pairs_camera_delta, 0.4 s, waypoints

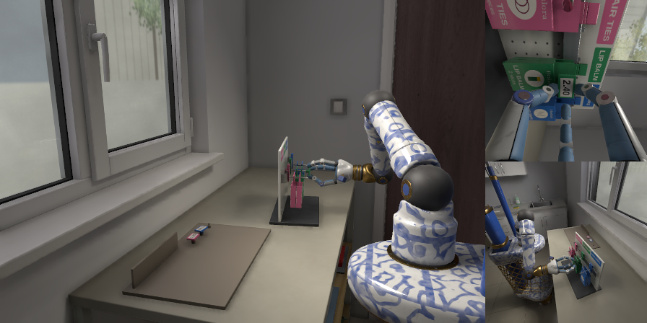R 259 33 1475, -96 -5 28, 12 -96 24, 31, tips 0 -21 148, 18 12 149, -24 14 147. Base. Camera 1351, -2 -98 -21

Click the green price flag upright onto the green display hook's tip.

position x=-2 y=+0 z=+0 rotation rx=+0.0 ry=+0.1 rz=+0.0 grip=+12 thumb thumb_x=+0 thumb_y=-14 thumb_z=-2 index index_x=+8 index_y=+4 index_z=-2 middle middle_x=+0 middle_y=+1 middle_z=+0 | base forward=+0 left=+0 turn_left=+0.0
